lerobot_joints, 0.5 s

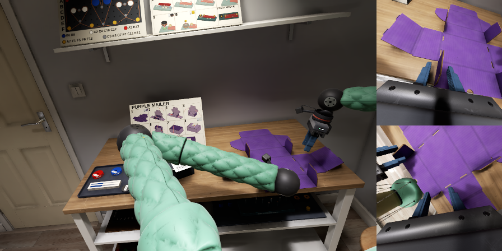R joints 102 46 -105 107 105 -67 -17, 757 -139 143, -1 30 -95, 96 -26 -9, 45. L joints 91 33 -112 131 26 -92 113, 668 51 51, 78 9 -62, 11 -99 0, 39. Torso joints 635. Base. Camera -25 245 675, 88 12 -45, 8 -99 -11
{"right_j1.pos": 101.9, "right_j2.pos": 46.0, "right_j3.pos": -104.9, "right_j4.pos": 107.1, "right_j5.pos": 105.4, "right_j6.pos": -66.9, "right_j7.pos": -16.9, "right_grip.pos": 41, "left_j1.pos": 90.6, "left_j2.pos": 33.0, "left_j3.pos": -112.2, "left_j4.pos": 131.0, "left_j5.pos": 26.1, "left_j6.pos": -92.3, "left_j7.pos": 113.2, "left_grip.pos": 35, "t1.pos": 635.2, "forward.pos": 0.0, "left.pos": 0.0, "turn_left.pos": 0.0}

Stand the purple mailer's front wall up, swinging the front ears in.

{"right_j1.pos": 100.1, "right_j2.pos": 44.8, "right_j3.pos": -102.6, "right_j4.pos": 108.9, "right_j5.pos": 106.4, "right_j6.pos": -66.3, "right_j7.pos": -36.8, "right_grip.pos": 36, "left_j1.pos": 89.4, "left_j2.pos": 32.8, "left_j3.pos": -113.0, "left_j4.pos": 129.8, "left_j5.pos": 24.4, "left_j6.pos": -91.4, "left_j7.pos": 113.4, "left_grip.pos": 32, "t1.pos": 637.2, "forward.pos": 0.0, "left.pos": 0.0, "turn_left.pos": 0.0}
